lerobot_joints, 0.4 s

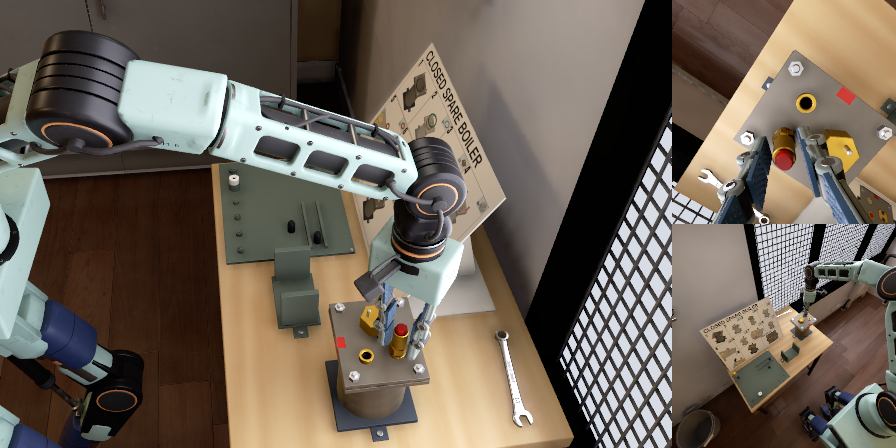R joints 34 51 36 71 -30 67 128, 624 -146 951, 0 0 -100, -82 57 0, 30. Torso joints 361. Base. Camera 458 -718 1735, 8 71 -70, 100 -7 5
{"j1.pos": 33.8, "j2.pos": 51.2, "j3.pos": 36.3, "j4.pos": 70.8, "j5.pos": -30.2, "j6.pos": 67.2, "j7.pos": 128.3, "grip.pos": 22, "t1.pos": 361.3, "forward.pos": 0.0, "left.pos": 0.0, "turn_left.pos": 0.0}

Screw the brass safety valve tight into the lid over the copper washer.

{"j1.pos": 37.5, "j2.pos": 53.5, "j3.pos": 43.9, "j4.pos": 70.9, "j5.pos": -36.6, "j6.pos": 69.2, "j7.pos": 92.0, "grip.pos": 22, "t1.pos": 360.0, "forward.pos": 0.0, "left.pos": 0.0, "turn_left.pos": 0.0}
